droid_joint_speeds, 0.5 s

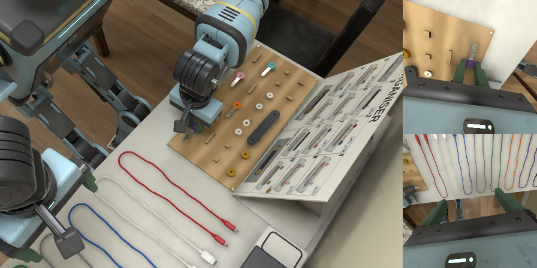R joints 146 65 -82 110 -68 114 -130, 425 -345 272, 0 1 -100, 0 -100 -1, 110. L joints 117 16 -93 107 85 -87 -2, 429 9 18, 0 -1 -100, -100 4 0, 21. Torso joints 344. Base. Camera 660 -363 813, -23 40 -89, 84 53 2

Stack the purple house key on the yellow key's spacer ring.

[0.00, 0.00, 0.00, 0.00, 0.00, 0.00, 0.00, 0.00, 0.08, 0.11, 0.09, 0.13, 0.10, -0.08, 0.02, 0.89, 0.000, 0.000, 0.000, 0.000]
